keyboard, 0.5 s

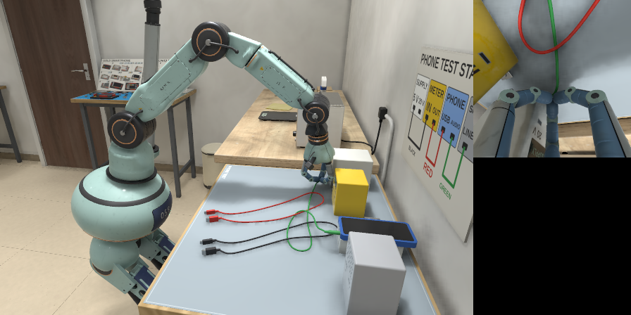R 265 462 914, 16 98 14, -49 -4 87, 1, tips 0 -8 133, 8 6 133, -7 4 130. Base. Camera 489, -1 38 93, 100 2 0

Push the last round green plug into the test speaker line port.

> r6 x1
